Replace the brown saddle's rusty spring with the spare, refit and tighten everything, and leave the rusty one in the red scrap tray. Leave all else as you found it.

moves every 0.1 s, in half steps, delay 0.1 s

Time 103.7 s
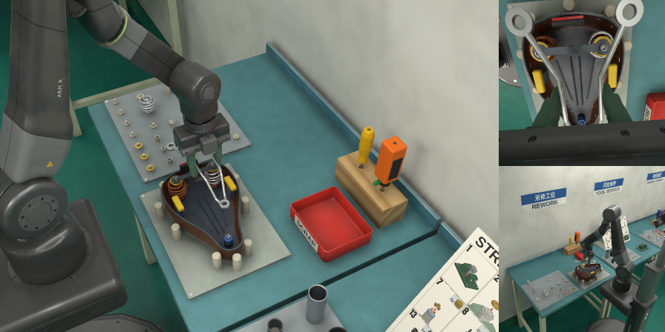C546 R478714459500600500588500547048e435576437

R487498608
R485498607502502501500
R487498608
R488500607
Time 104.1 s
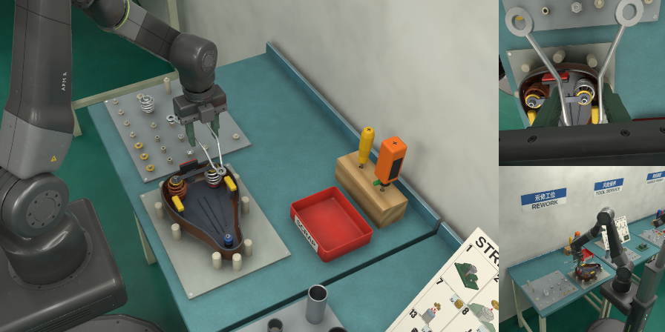C546 R475713483500600499589500547048e433580448

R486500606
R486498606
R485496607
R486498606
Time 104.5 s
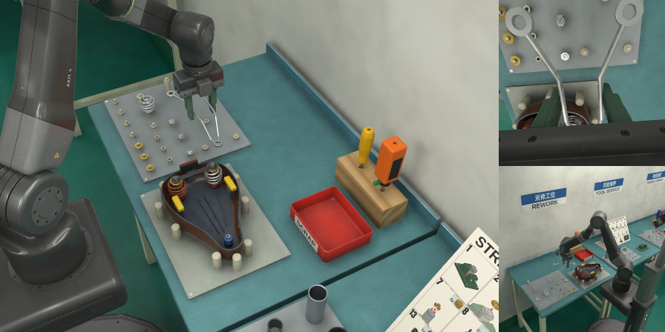C546 R473714507500600499589501546048e432587460

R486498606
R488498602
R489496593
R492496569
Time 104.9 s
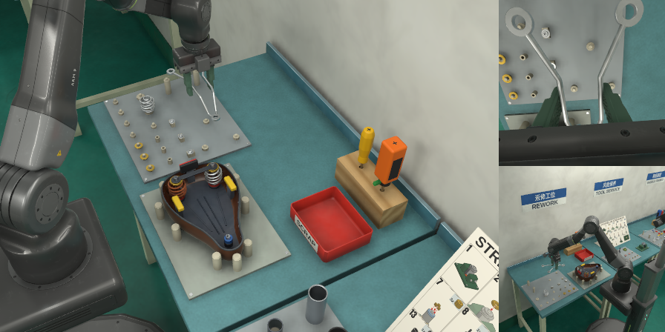C546 R470714531500600499589501546048e430595472

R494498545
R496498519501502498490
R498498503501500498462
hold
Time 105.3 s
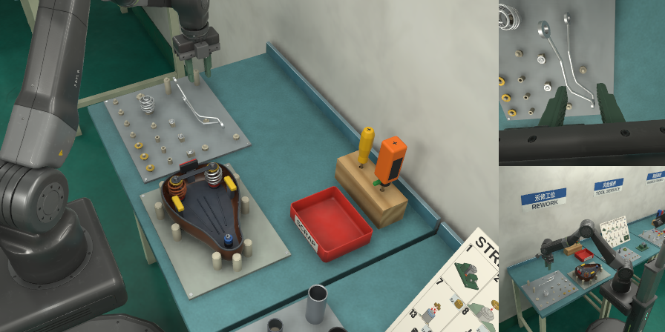C546 R469713542500600499589500546038e429600478

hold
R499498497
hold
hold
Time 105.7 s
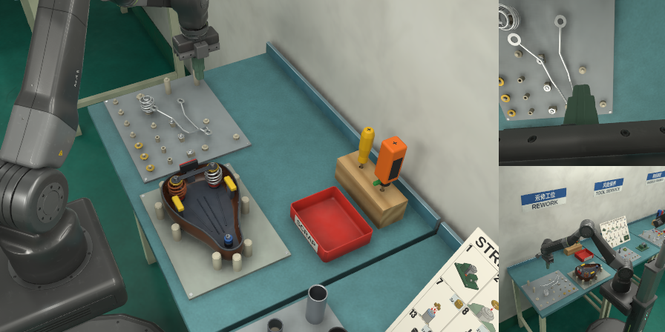C546 R469713542500600500589500546000e429600478

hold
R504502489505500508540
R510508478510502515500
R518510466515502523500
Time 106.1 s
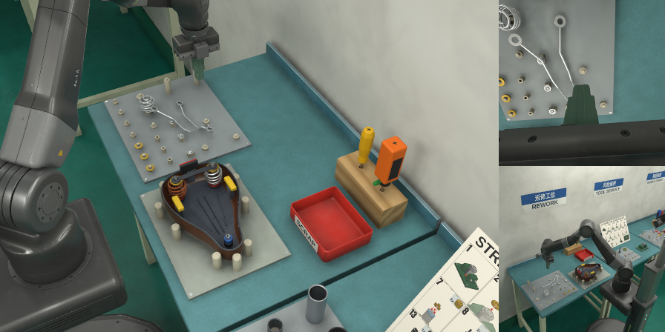C546 R469714542498600501589501546000e430600477

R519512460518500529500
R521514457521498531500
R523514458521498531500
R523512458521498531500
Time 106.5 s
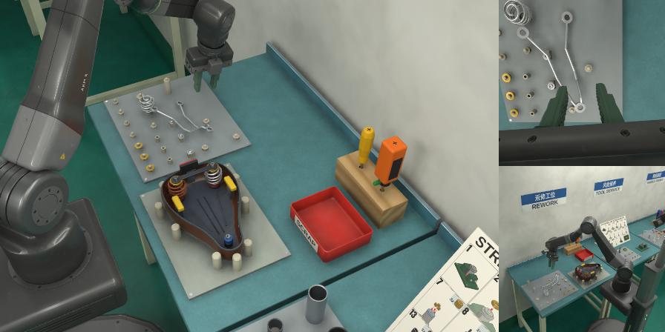C546 R473717534479597514587513547040e440599472

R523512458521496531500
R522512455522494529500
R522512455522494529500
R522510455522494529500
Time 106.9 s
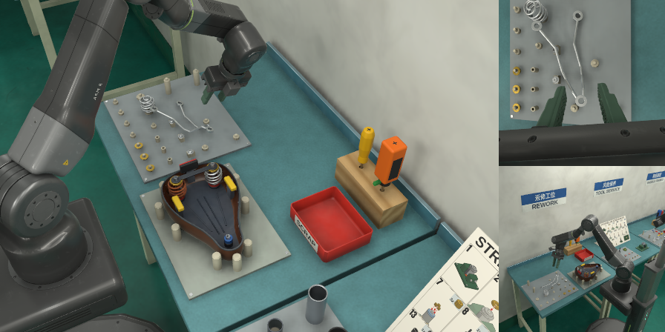C546 R478720525457586528582524552040e453602467

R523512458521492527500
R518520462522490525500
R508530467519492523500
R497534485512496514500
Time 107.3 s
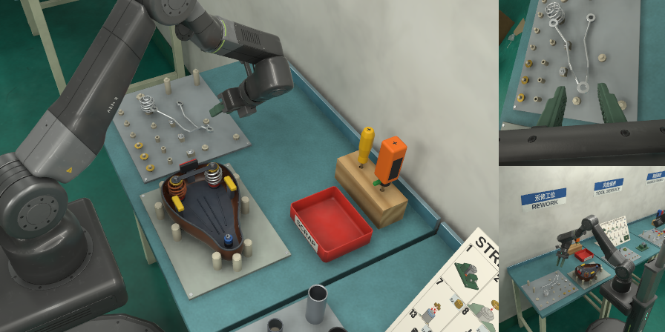C546 R483723516439570537573530562040e467610463

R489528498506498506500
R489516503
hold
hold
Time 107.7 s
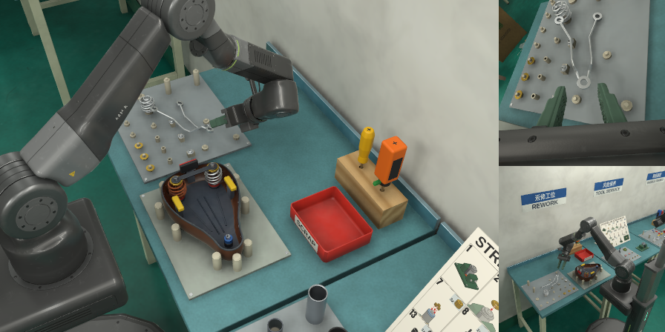C546 R482729515434563540569531565040e473616463

hold
R490514501501500503496
R480528507504500505500
R471540513503500506500
R467540517503500506500
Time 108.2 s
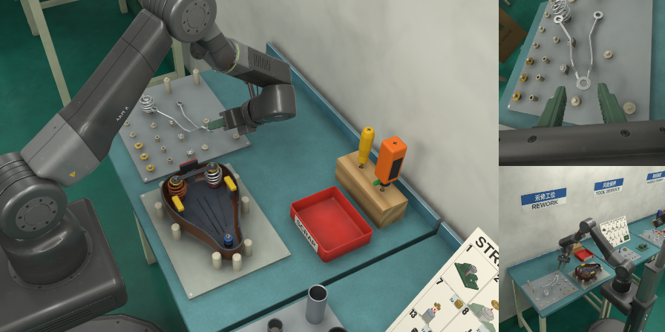C546 R480733516433562541569532565040e473619465

R470532515
R479518508
R489506503
hold
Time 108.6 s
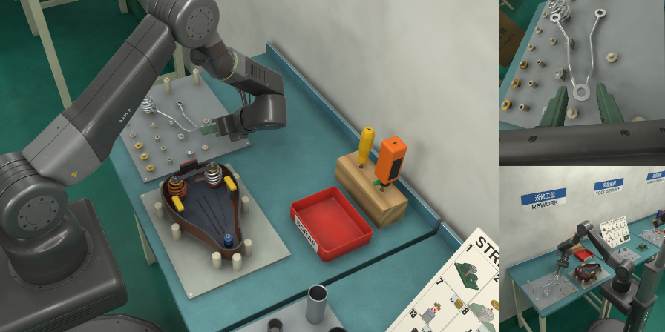C546 R474740519431559542568533566036e473624469

hold
R498498499500500500464
hold
hold
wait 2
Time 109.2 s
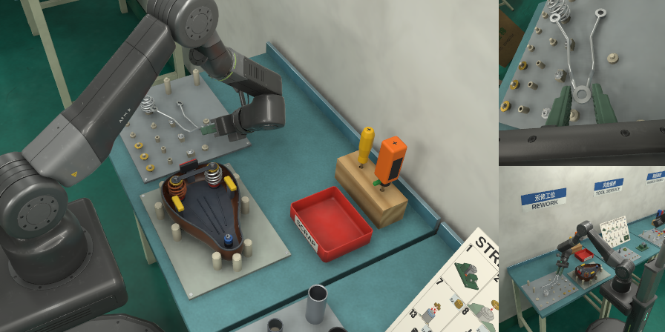C546 R474740519431559541568533566022e473624469

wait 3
R502490501498498496500
R504480505493496491500
R505468508488494488500
R504460509485494486500
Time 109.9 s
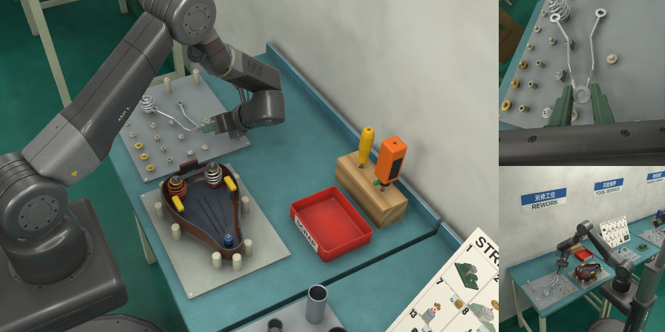C546 R474738520432562539568533566022e471622470

R505448515481490482500
R507440520476488477500
R505432526474486473500
R503424530472486472500
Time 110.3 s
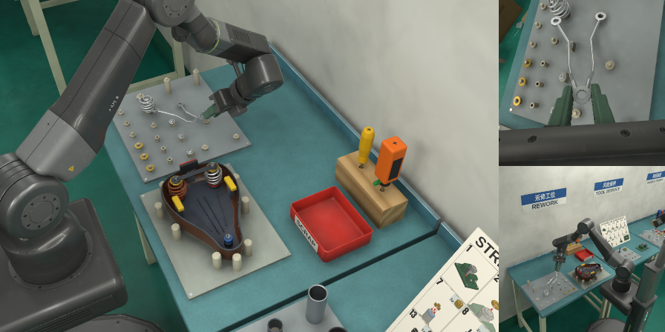C546 R476728524439576524568533566022e462613471

R507414532471486471500
R509412531471490471500
R516422528476512474500
R520436521481534477500
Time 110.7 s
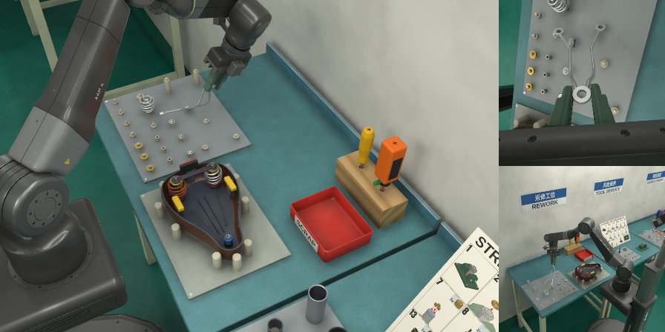C546 R477711531456590501569533565022e449606474

R522456513488548481500
R521472508491556483500
R519482504492558486500
R517482503493556489500
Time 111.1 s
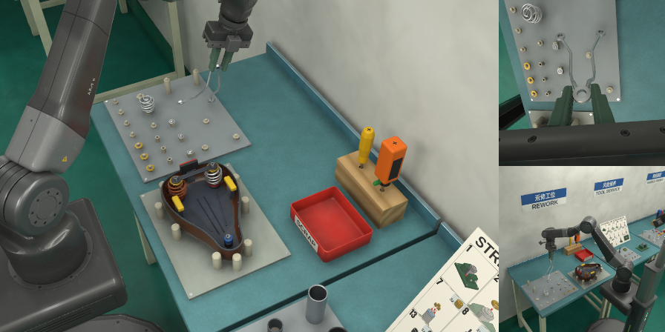C546 R482701535471596502590526535022e444601472

R518484501492556490500
R518484501490556489500
R518486501489556491500
R517486498488556493500
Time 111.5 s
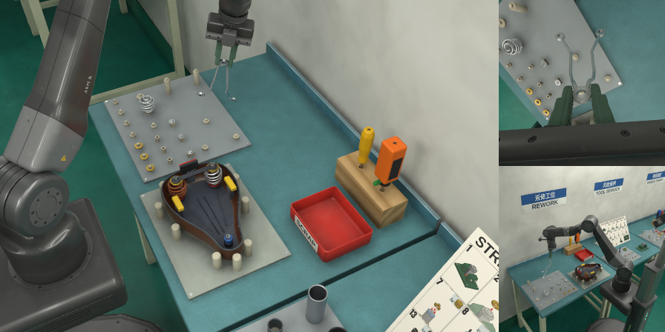C546 R486698536482598505598519492022e442598470

R518488497487556495500
R518488497488556497500
R521488496486554501500
R519488495485554503500
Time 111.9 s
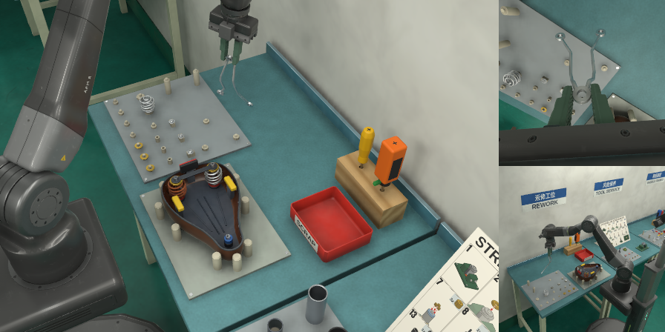C546 R490695536488599502586512451022e442599470

R519490495484554504500
R519492495485554505500
R519494495488554509500
R520494493488554512500
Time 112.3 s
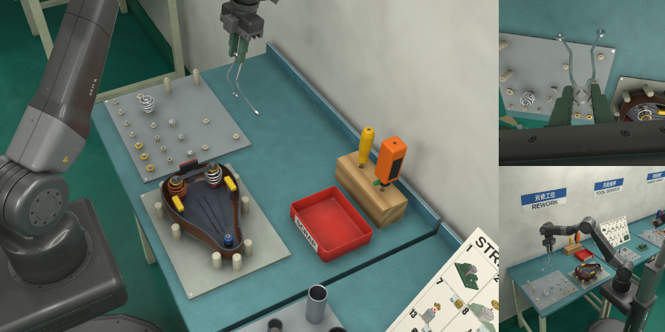C546 R495694535484599495559506420022e446603473

R522494494489554514500
R521496496491554516500
R521496496493554517500
R521496496496554519500
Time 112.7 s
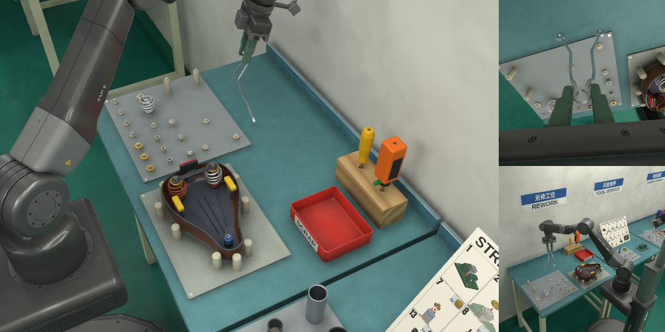C546 R500693535472596496522502402022e453609474

R524498495498552520500
R525500496499552521500
R527500497504552521500
R529500498507552520500
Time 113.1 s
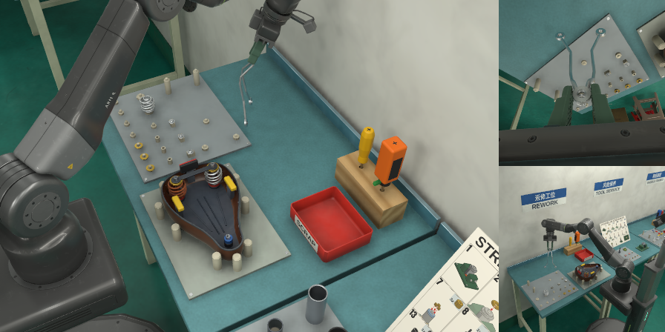C546 R505693535458591508482500402022e461613472

R529502498510552522500
R531502499513552522500
R532504498516550524500
R530506497520548526500
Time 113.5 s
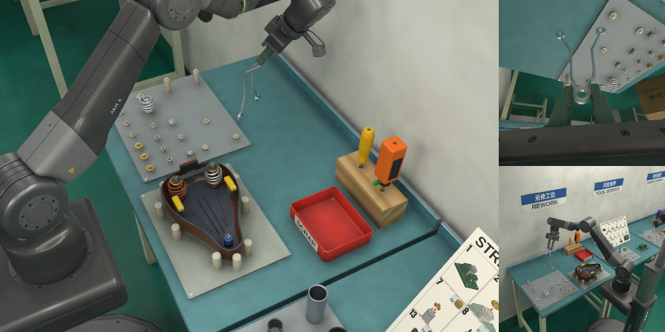C546 R511694535452582532445500416022e468613465

R528508496526544527500
R525508496532538528500
R522510494538534527500
R520512493539530525500
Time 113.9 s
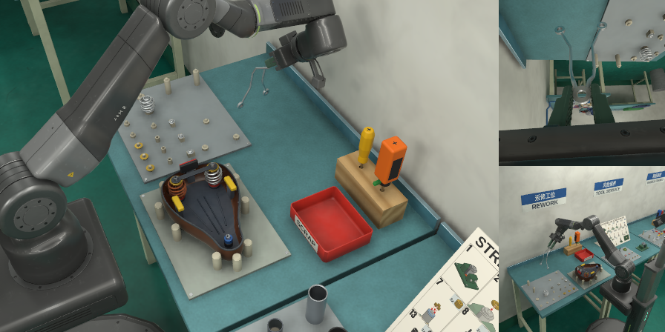C546 R518696535453563562421500439022e474613457

R516510493533520519500
R510506494522512513500
R504500498512506507500
hold
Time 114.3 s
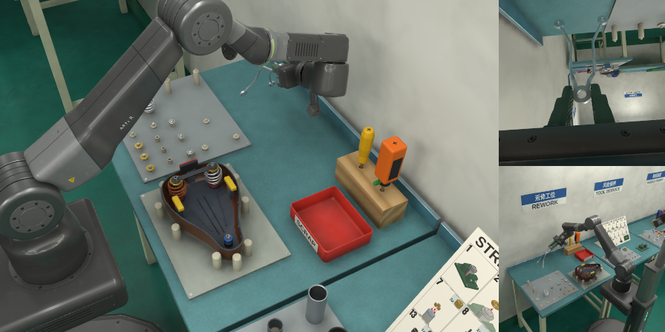C546 R522699534457539581412500453022e481616452

hold
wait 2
R497498498
hold
hold
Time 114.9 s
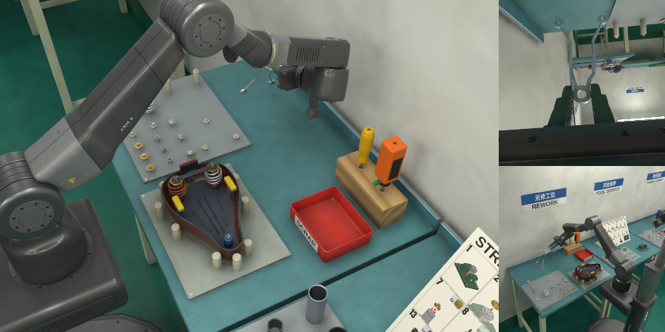C546 R522699534457538582411500454022e481617452

R498498499
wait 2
R498516499
R497534498
R497554498
R498560496
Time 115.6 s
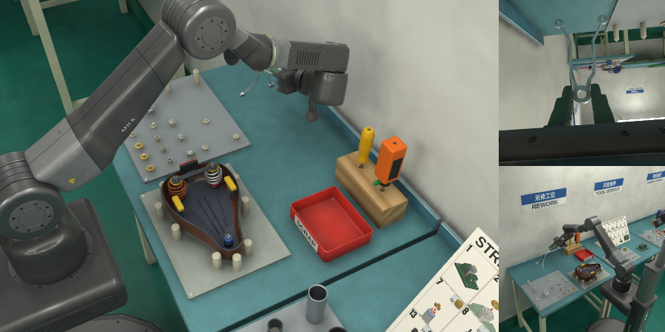C546 R521703534457538582411500454022e483619452

R500554496500498500500
R501538494497498498500
R506532482485500494500
R513534470475500488500
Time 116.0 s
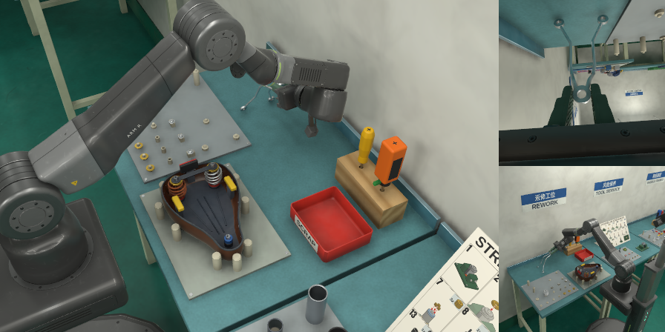C546 R522714533457539581412500453022e486626454

R518538466468500483500
R518540466465500481500
R518542466465500481500
R517544468466500480500
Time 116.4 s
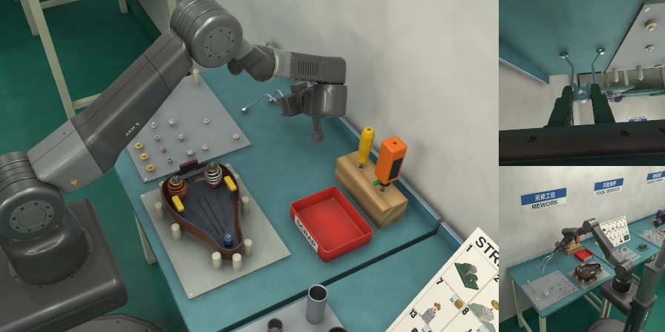C546 R525722527462559571412499453023e484624455

R515546471466500480500
R512546475465500481500
R510548476465500481500
R509548477466500480500
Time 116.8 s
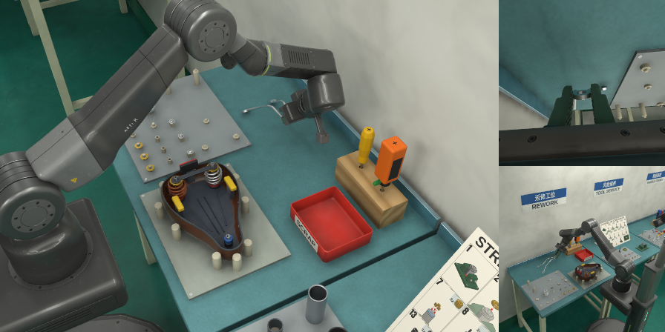C546 R529733520471580553412499453023e482624459

R509550480467500481500
R507550483466500482500
R505546487470500484500
R503538490474500485500
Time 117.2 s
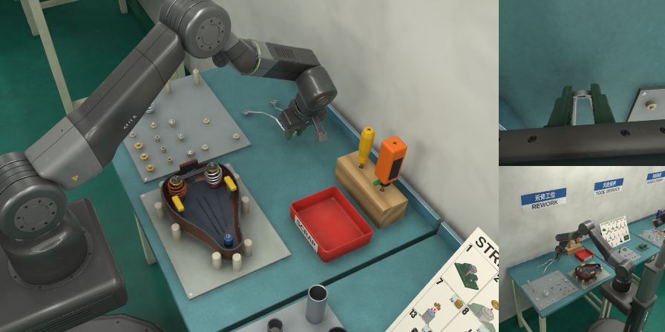C546 R531744516483593531412499453023e479627465

R502530492479502488500
R500520496486502492500
R499508497493500496500
R499502497
